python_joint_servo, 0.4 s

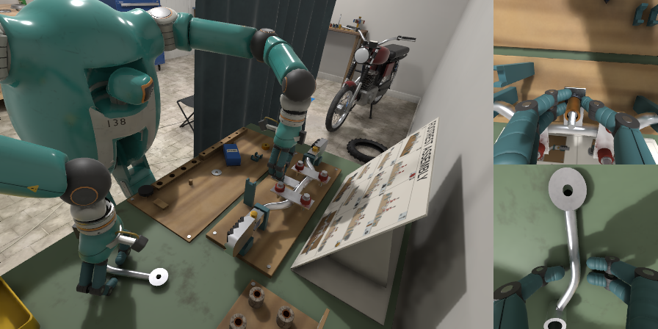R joints 97 73 -107 114 89 -58 124, 409 -267 840, 0 0 -100, 43 -90 0, 28, tips 0 -23 130, 12 22 131, -12 22 131. L joints 90 48 -73 80 90 -84 -39, 549 152 921, 1 -4 -100, -1 100 -4, 13, tips 0 15 144, 12 -14 145, -12 -16 146. Torso joints 471. Base. Camera 762 -406 1346, -41 71 -57, 83 55 9
right.servo_j([1.691, 1.268, -1.863, 1.986, 1.548, -1.010, 2.168])
right.gripper.move(0.028)
right.move_thumb(0.000, -0.023, 0.130)
right.move_index(0.012, 0.022, 0.131)
right.move_middle(-0.012, 0.022, 0.131)
left.servo_j([1.565, 0.842, -1.272, 1.390, 1.577, -1.470, -0.688])
left.gripper.move(0.013)
left.move_thumb(0.000, 0.015, 0.144)
left.move_index(0.012, -0.014, 0.145)
left.move_middle(-0.012, -0.016, 0.146)
torso.move(0.471)
base.move(0.000, 0.000, 0.000)

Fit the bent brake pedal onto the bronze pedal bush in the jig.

right.servo_j([1.692, 1.267, -1.862, 1.981, 1.551, -1.011, 2.165])
right.gripper.move(0.016)
right.move_thumb(0.000, -0.018, 0.130)
right.move_index(0.012, 0.014, 0.131)
right.move_middle(-0.012, 0.014, 0.131)
left.servo_j([1.558, 0.835, -1.278, 1.380, 1.572, -1.464, -0.691])
left.gripper.move(0.000)
left.move_thumb(0.000, -0.020, 0.122)
left.move_index(0.012, 0.013, 0.132)
left.move_middle(-0.012, 0.013, 0.131)
